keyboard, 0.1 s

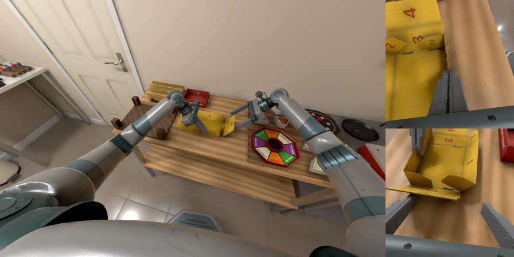R 242 574 532, -71 70 7, 19 9 98, 124. L 72 589 462, 60 78 -16, -26 0 -97, 1. Base. Camera 626, 0 78 63, 100 0 0

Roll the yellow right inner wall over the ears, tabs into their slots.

R> a11 w4 k1 q1 z4 L> x1
